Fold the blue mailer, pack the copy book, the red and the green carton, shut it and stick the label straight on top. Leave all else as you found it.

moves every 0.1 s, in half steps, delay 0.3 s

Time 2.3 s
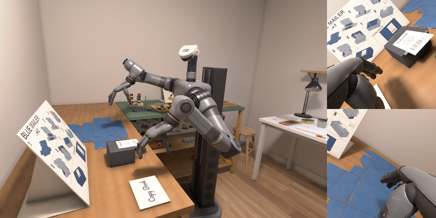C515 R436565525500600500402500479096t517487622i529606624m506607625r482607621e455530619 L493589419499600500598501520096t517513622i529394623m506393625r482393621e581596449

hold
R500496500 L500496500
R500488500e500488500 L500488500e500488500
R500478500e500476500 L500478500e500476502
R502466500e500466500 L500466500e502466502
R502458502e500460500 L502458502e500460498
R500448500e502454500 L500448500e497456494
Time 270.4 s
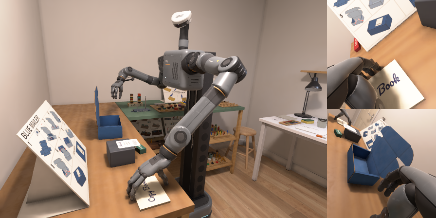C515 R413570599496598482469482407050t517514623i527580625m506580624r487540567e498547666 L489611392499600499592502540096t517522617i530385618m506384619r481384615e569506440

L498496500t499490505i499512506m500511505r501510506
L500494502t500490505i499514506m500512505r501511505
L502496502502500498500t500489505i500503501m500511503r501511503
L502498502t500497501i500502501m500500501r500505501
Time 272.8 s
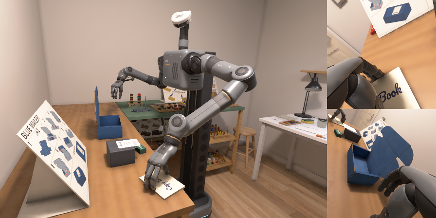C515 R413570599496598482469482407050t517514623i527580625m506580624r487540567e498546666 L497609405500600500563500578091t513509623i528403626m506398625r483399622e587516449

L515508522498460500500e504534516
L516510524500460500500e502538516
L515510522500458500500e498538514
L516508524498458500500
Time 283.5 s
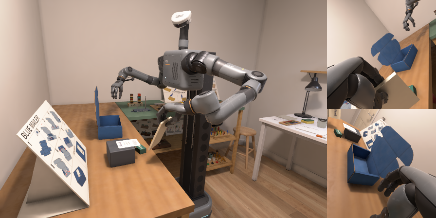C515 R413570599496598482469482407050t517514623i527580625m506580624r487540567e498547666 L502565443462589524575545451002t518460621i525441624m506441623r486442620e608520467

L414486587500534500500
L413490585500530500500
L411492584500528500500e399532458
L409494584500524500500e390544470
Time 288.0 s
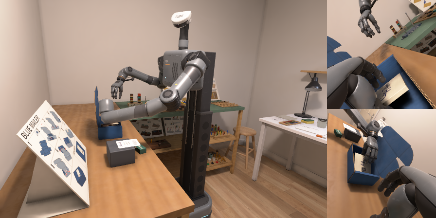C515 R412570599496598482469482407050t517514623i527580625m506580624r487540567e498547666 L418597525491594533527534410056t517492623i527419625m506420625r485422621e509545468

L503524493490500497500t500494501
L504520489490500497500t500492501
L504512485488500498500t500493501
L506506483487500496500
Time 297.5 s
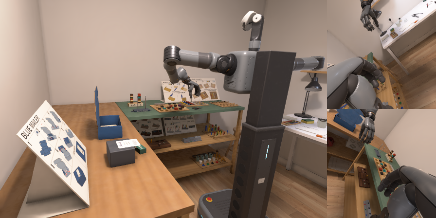C515 R669548634483598504404482523050t517514623i527580625m506580624r487540567e761492565 L567562604516598508413518454049t517486624i527420625m506420625r484419621e511492513

B464504429
B465503432
B466503436
B467503438
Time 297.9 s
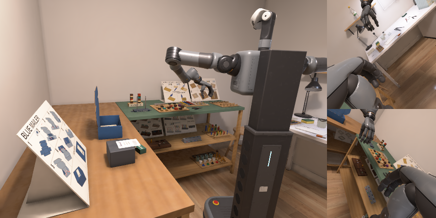C515 R697548607484598508413482546050t517514623i527580625m506580624r487540567e769492517 L591562602517598504404518476049t517486624i527420625m506420625r484419621e514492529

B469503440
B471502445
R498500502 B472502450
B473502453
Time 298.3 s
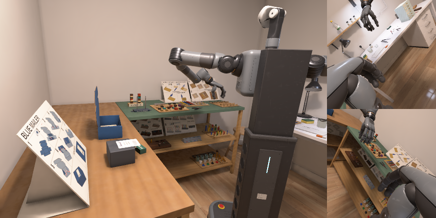C515 R716548577487598511425483564050t517514623i527580625m506580624r487540567e767492474 L612562597518598500402518498049t517486624i527420625m506420625r484419621e521492541

B475502455
L498500500 B477501459
B479501462
B481501465
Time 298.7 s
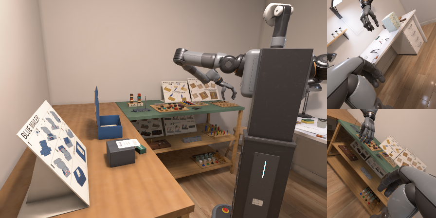C515 R727548550489598513438483576050t517514623i527580625m506580624r487540567e758492439 L627562588517598497403518516049t517486624i527420625m506420625r484419621e528492550

B482501466
B484501470
L498500500 B486501474
B488501478
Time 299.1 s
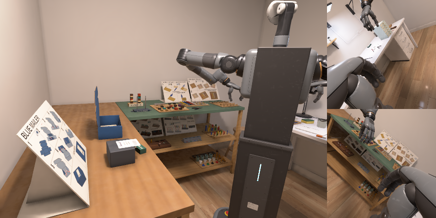C515 R731548529491598515449482584050t517514623i527580625m506580624r487540567e747492415 L637562580517598495406518529049t517486624i527420625m506420625r484419621e534492555

B490501481
L500500502500498500500 B492501485
R499500504 B494500488
L500500500 B497500492
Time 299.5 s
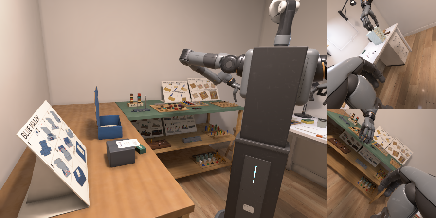C515 R732548514492598516456482588050t517514623i527580625m506580624r487540567e738492400 L643562574517598494409518537049t517486624i527420625m506420625r484419621e538492558

R500500502 B499500495
B497500499
B491500508
B484500521
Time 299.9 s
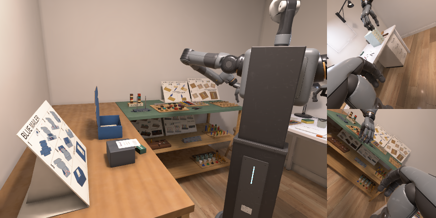C515 R732548509493598516459483590050t517514623i527580625m506580624r487540567e735492394 L645562571516598493410518539049t517486624i527420625m506420625r484419621e540491559

L493498495 B476500536
R493496495 B468499549
B461498562
R496498499 L495498497 B455496571
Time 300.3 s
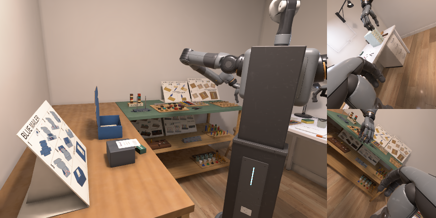C515 R730548508492598515458483589050t517514623i527580625m506580624r487540567e734492393 L643563569516598493409518538049t517486624i527420625m506420625r484419621e537491555

R498500500 B450496576
B445495580
B442494583
B438493586
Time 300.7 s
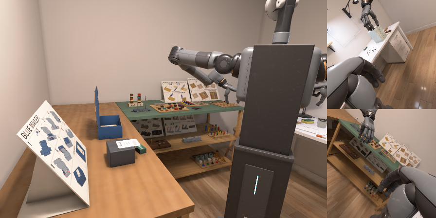C515 R713548508490598514446483582050t517514623i527580625m506580624r487540567e734492395 L618563556517598495405518525049t517486624i527420625m506420625r484419621e516491527

B437493585
B437493583
B437493582
B439493577
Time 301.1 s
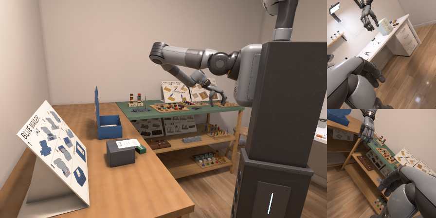C515 R688548506487599512428483568050t517514623i527580625m506580624r487540567e735492400 L584563530518598500402518502049t517486624i527420625m506420625r484419621e492490478

B441494572
B445495565
B450495560
B456496554
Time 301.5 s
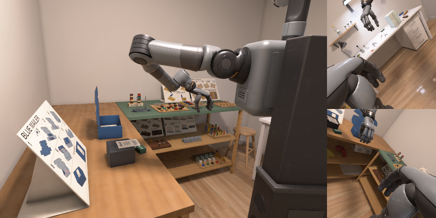C515 R662548496485599508414483548050t517514623i527580625m506580624r487540567e734492405 L556562493517598504404518477049t517486624i527420625m506420625r484419621e479490420

B462496546
B469497535
R503502504 B476497526
L501502506 B483498514
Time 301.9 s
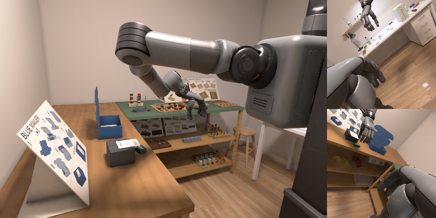C515 R645547482483598505406483530050t517514623i527580625m506580624r487540567e733492408 L541562459516598508411518459049t517486624i527420625m506420625r484419621e480490373

R503500504 L503502506 B492498504
hold
hold
hold
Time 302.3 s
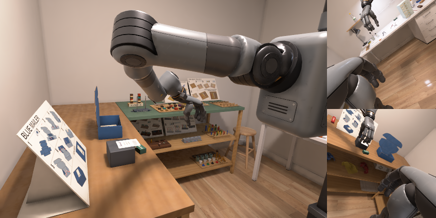C515 R638547474483598504404483520050t517514623i527580625m506580624r487540567e732492409 L537562441515598509415518450049t517486624i527420625m506420625r484419621e484491349

hold
L499498496
hold
hold
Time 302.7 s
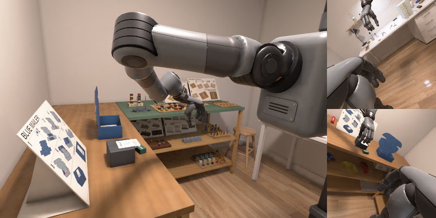C515 R639548475483598503404483521050t517514623i527580625m506580624r487540567e733492407 L538563442515598509415518451049t517486624i527420625m506420625r484419621e484491350

R500502502
hold
B500500500
L500498500
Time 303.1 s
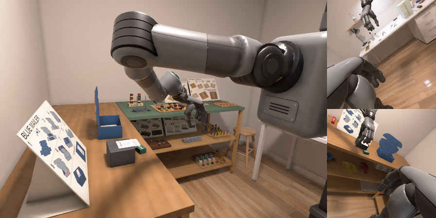C515 R639547474483598504404483521050t517514623i527580625m506580624r487540567e733492408 L537562441515598509415518451049t517486624i527420625m506420625r484419621e484491349

L503492510506498497500
L507482523511494494500
L509470537519492493500e499502496
L510458551527488492500e499504496
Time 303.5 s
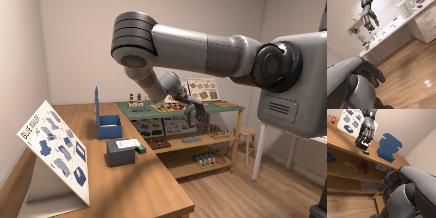C515 R638548474483598504404483521050t517514623i527580625m506580624r487540567e733492408 L537562441515598509415518451049t517486624i527420625m506420625r484419621e484491349

L505448562531480489500e499508494
L496438571535474489500e499514492
L485430575537468491500e501516492
L468428573535462493500e503518492
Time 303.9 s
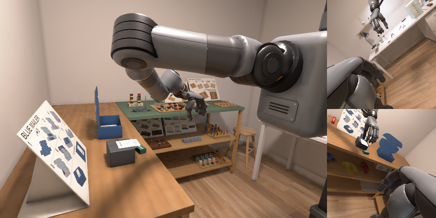C515 R638548474483598504404483521050t517514623i527580625m506580624r487540567e733492408 L539556450519595523419529449049t517486624i527420625m506420625r484419621e484492349

L451430568532456495500e502520488
L432440559526450498500e504524485
L417456542516444502500e504526483
L406478524503442506500e503526481
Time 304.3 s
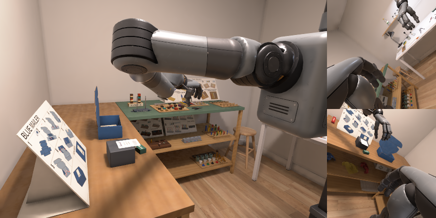C515 R638548474483598504404483521050t517514623i527580625m506580624r487540567e733492408 L536541466517585550434548442049t517486624i527420625m506420625r484419621e484495348

L401498500489444508500e505528479
L392514481481448507500e508542475
L378518465477454505500e514566470
L373524448474462500500e523590462
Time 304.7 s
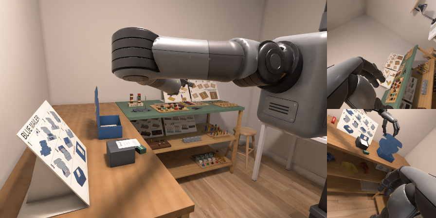C515 R638548474483598504404483521050t517514623i527580625m506580624r487540567e733492408 L518531476494578562460555427049t517486624i527420625m506420625r484419621e485499345

L384536428471472494500e533596461
L407550415470482490500e541590462
L432556407470494486500e545582465
L458556403471504482500e548574469
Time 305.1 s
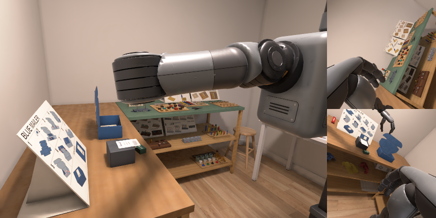C515 R639548474483598503404483521050t517514623i527580625m506580624r487540567e733492408 L493535470474586544486541410049t517486624i527420625m506420625r484419621e488511338

L478552406475512479500e549566473
L493546412483518480500e549556477
L505538421489522481500e547548479
L510530432494522485500e542538484
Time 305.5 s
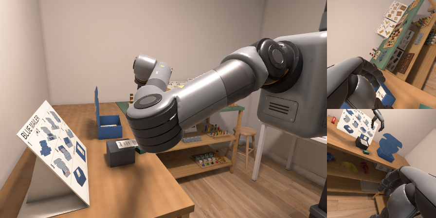C515 R638548474483598503404483521050t517514623i527580625m506580624r487540567e733492408 L478547450482596523494523403049t517486624i527420625m506420625r484419621e498529330

L512522444496520486500e535530489
L511516454498516488500e529522490
L510510468501512492500e521514493
L505506481501508496500e512508496
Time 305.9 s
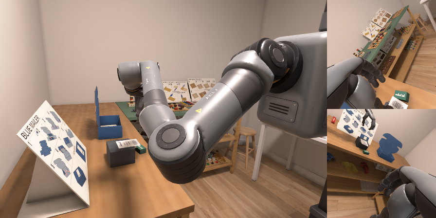C515 R638548474483598504404483521050t517514623i527580625m506580624r487540567e733492408 L478555433497599517482516403049t517486624i527420625m506420625r484419621e508540325

hold
hold
hold
hold
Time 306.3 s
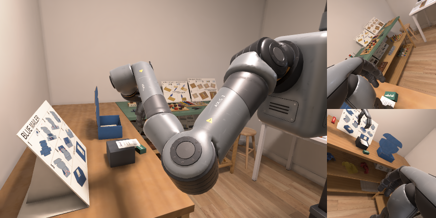C515 R638548474483598504404483521050t517514623i527580625m506580624r487540567e733492408 L481557426504598517474518405049t517486624i527420625m506420625r484419621e513544324

L483516452498484502500t500497500i500502500m500502500r500502500
L465532402497468507500t500496500m500501500r500503500
L458538381497464508500t501489499i500506500m500503500
L454536381497466508500t500498500i500501500m500501500
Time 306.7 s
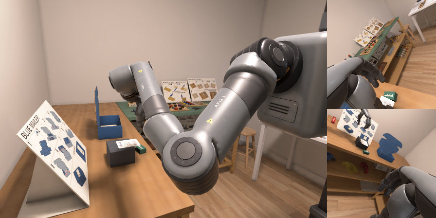C515 R638548474483598503404483521050t517514623i527580625m506580624r487540567e733492408 L480558425504598517475518405049t517486624i527420625m506420625r484419621e513544324

L449540384497468507500t500502500m500501500
L448542390497470507500i500499500
L446542391497472507500
L445540389497472507500
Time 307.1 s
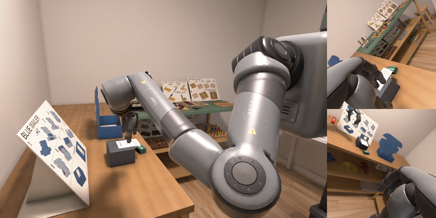C515 R639547474483598504404483521050t517514623i527580625m506580624r487540567e733492408 L470566399494599515500515401040t517480623i526424625m506423625r485422621e530545311

L443542389497474507500
L440542394497476507500
L433544401497478507500
L424544408497480505500
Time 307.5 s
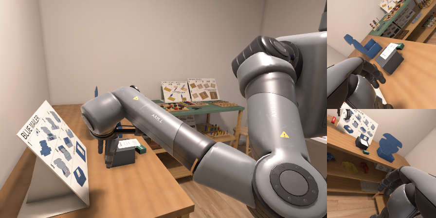C515 R638548474483598503404483521050t517514623i527580625m506580624r487540567e733492408 L458575376487598512520514403044t517484623i526423625m506423625r485422621e543545307

L412546422499482504500
L404544435499486504500
L415538458
L436524479
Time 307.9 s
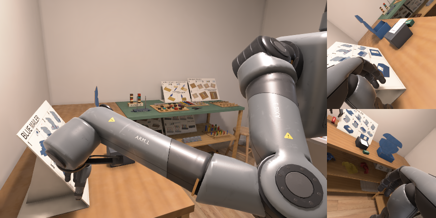C515 R639548474483598504404483521050t517514623i527580625m506580624r487540567e733492408 L443585354482598508535513407044t517484623i526423625m506423625r485422621e544545307

L465510495
L488502502
hold
L502498500500498500500
